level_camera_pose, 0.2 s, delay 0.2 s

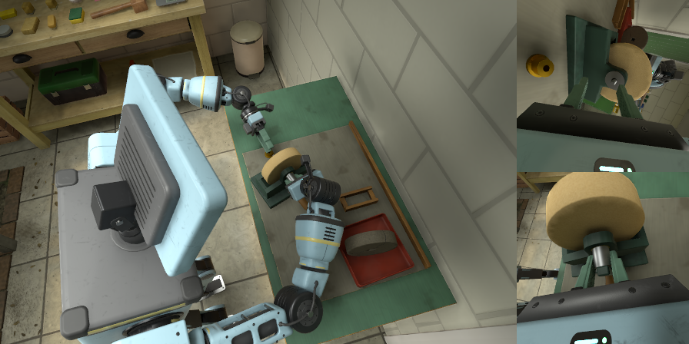R 58 946 490, -35 75 56, 85 0 53, 27. L -21 948 627, 46 39 -80, 16 -92 -36, 53. Base. Camera 1922, -5 87 48, 100 6 0
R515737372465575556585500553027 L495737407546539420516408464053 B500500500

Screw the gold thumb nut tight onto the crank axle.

R515736372465575557585500553000 L495738410531575441529433431053
